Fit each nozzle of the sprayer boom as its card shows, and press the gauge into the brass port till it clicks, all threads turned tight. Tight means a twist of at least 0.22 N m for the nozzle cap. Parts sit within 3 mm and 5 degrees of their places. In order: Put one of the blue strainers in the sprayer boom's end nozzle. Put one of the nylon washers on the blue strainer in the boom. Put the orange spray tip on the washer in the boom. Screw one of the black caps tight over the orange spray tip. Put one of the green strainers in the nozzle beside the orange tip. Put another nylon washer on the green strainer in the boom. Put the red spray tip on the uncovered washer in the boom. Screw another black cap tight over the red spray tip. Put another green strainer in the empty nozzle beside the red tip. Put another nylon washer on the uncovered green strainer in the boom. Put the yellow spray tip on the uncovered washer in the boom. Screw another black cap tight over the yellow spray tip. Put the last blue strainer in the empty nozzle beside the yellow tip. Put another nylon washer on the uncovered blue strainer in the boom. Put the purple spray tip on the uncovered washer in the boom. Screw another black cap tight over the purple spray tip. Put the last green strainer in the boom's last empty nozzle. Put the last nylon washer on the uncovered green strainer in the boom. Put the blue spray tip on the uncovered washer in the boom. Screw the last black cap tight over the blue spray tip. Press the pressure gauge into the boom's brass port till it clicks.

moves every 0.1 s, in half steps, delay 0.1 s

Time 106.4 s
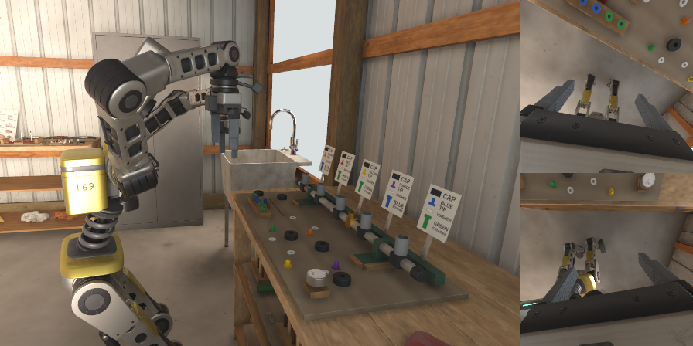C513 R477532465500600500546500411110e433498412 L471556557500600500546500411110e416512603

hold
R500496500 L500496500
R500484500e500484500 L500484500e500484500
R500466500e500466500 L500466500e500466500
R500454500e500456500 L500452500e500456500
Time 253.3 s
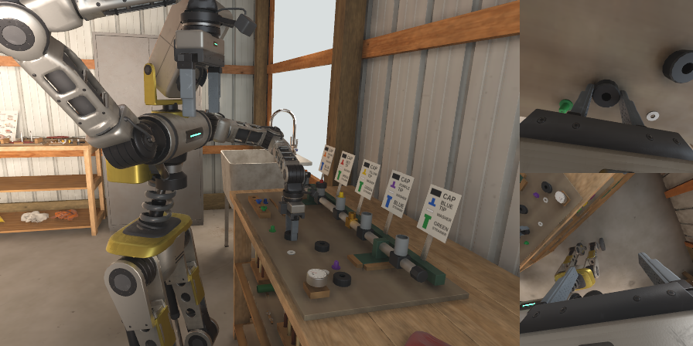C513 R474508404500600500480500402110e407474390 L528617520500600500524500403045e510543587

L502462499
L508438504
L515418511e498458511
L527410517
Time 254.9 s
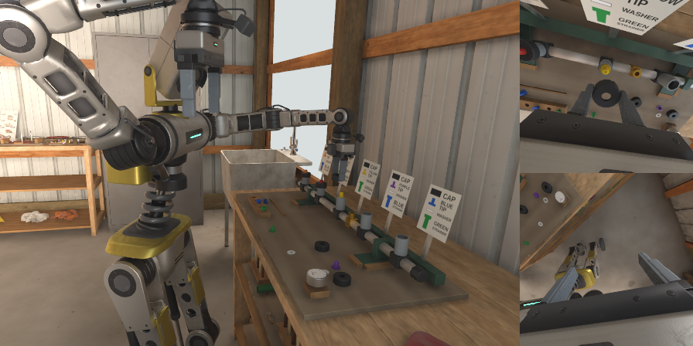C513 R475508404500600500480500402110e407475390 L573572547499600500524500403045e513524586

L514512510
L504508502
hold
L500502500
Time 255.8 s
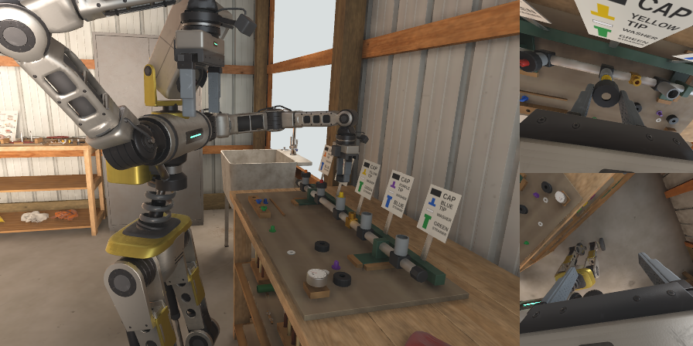C513 R474508404500600500480500402110e407475390 L575574549500600500524500403045e513526586

L500564500
L500568500
L500552500
L500530500
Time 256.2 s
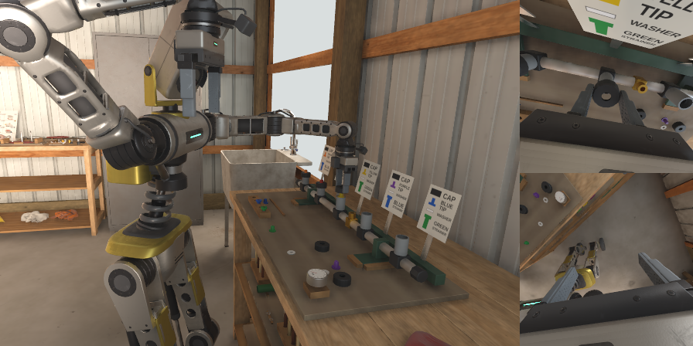C513 R474508404500600500480500402110e407475390 L575588549500600500524500403045e513531586

L500518500
L500516500500508500500
L500510500500546500500
L500508500500588500500e502500499
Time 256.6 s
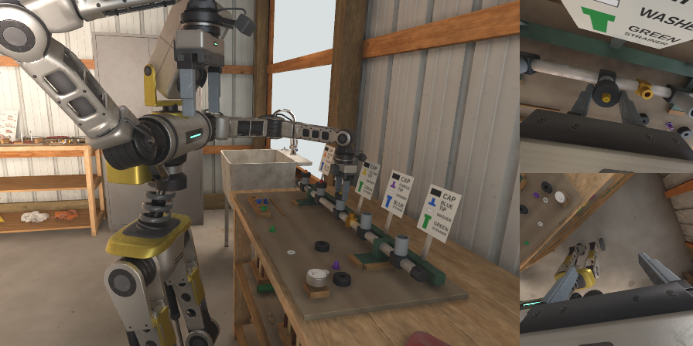C513 R474508404500600500480500402110e407475390 L575591549500600500518500402045e513532586

L500508500500608500500e502498499
L500508500500612500500e502500499
L500506500500612500500
L500506500500614500500
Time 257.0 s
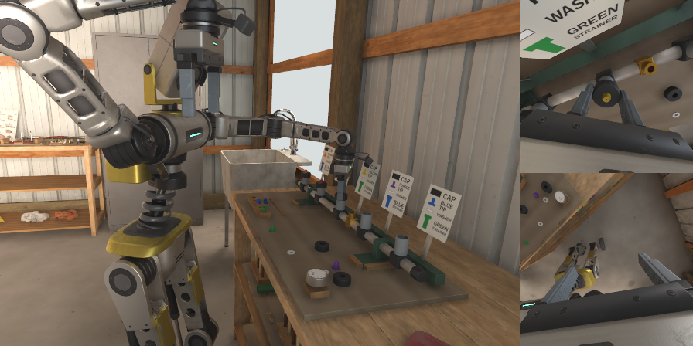C513 R474508404500600500480500402110e407474389 L575591548500600500444500417045e513532586

L501506502500614500500
L501506502500612500500e502498499
L501506502500612500500
L501506502500614500500
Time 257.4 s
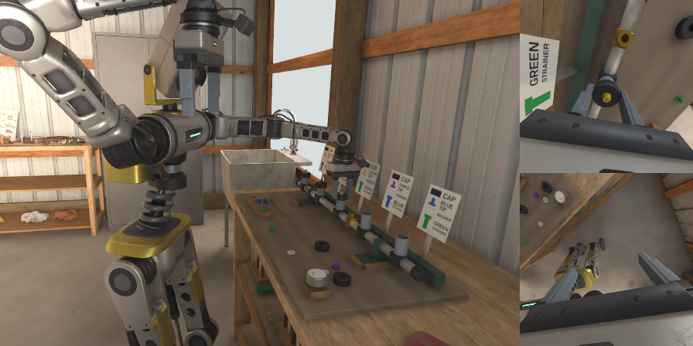C513 R474508404500600500480500402110e407474389 L575591548500600500401500485045e513532586

L501506502500614500500
L501506502500612500500e502500499
L501506502500612500500
L501506502500614500500
